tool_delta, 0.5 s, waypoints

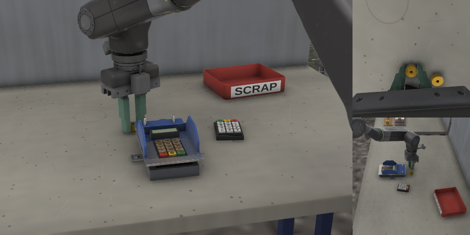R -94 374 884, 0 100 0, 78 0 63, 25. Base. Camera 390, -1 38 93, 100 1 0

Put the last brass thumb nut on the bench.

R499500501500500501513 B500500500
